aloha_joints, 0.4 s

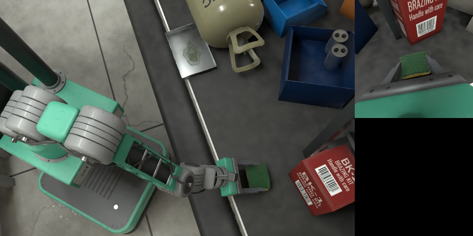R joints -6 44 24 91 -25 -26 -29, 663 190 24, 67 44 -60, 55 -83 0, 74. Torso joints 399. Camera 630 -42 1120, -26 26 -93, 88 45 -12
[-0.098, 0.761, 0.427, 1.582, -0.431, -0.462, -0.511, 0.68, 0.399]

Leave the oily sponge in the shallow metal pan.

[-0.063, 0.726, 0.454, 1.636, -0.465, -0.482, -0.563, 0.65, 0.399]
